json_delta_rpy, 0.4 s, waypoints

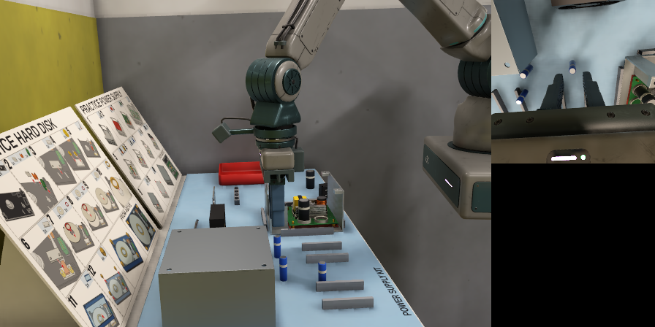R 491 321 88, 0 0 -100, 18 -98 0, 27. Base. Camera 422 1097 369, 15 -96 -24, -99 -14 -3

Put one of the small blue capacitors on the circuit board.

{"arm": {"position": {"x": -0.2, "y": 1.1, "z": -37.4}, "rotation": {"roll": 0.3, "pitch": -0.3, "yaw": 0.0}}}
